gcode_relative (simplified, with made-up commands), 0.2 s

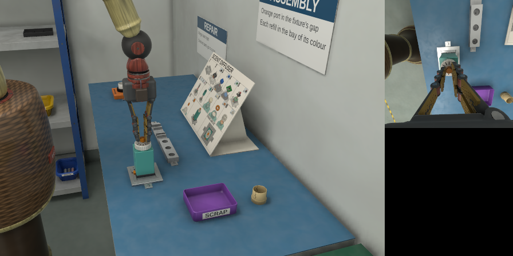R 465 48 152, 0 0 -100, 98 18 0, 15. Base. Camera 505 -951 670, 10 89 -45, 99 -11 1

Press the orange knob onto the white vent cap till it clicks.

G91 G1 X0.7 Y-0.9 Z-1.8 A0.0 B0.0 C0.0 S0.4
